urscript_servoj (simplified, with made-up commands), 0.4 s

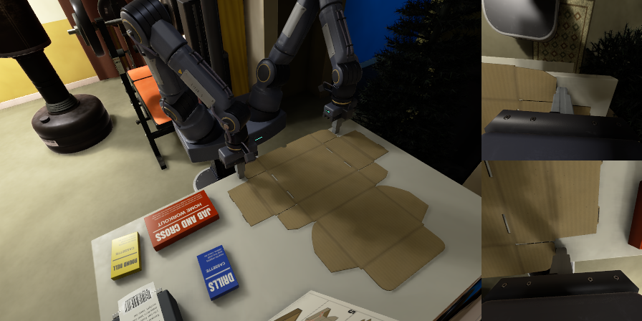R joints -26 27 -8 117 -24 45 34, 382 -119 12, 0 -2 -100, 4 -100 2, 0. L joints 15 14 5 120 -32 46 16, 362 295 12, 0 3 -100, -5 100 3, 0. Torso joints 361. Base. Camera 905 -318 611, -67 26 -69, 44 89 -9
right: servoj([-0.4521, 0.4767, -0.1437, 2.0393, -0.4117, 0.7888, 0.5901])
right: rq_move(255)
left: servoj([0.2550, 0.2493, 0.0942, 2.1015, -0.5638, 0.8091, 0.2810])
left: rq_move(255)
set_torso([0.361])
set_base([0.000, 0.000, 0.0000])

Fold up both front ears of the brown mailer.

right: servoj([-0.4644, 0.4880, -0.1404, 2.0326, -0.4101, 0.7905, 0.6058])
left: servoj([0.2350, 0.2293, 0.1099, 2.0973, -0.5393, 0.8399, 0.2896])
